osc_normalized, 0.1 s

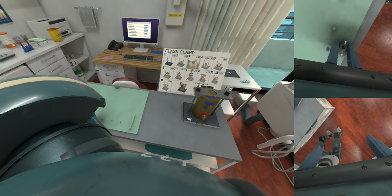R 373 -303 476, 0 0 -100, 0 -100 0, 110. L 131 491 24, 0 1 -100, -79 -62 0, 20. Base. Head 42 45. Camera 90 54 532, 52 47 -71, 67 -74 0

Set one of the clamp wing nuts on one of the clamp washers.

[0.000, 0.000, 0.000, 0.000, 0.000, 0.000, -1.00, -0.003, -0.002, 0.000, -0.003, -0.005, -0.004, 0.84, 0.000, 0.000, 0.000, 0.000, 0.000]
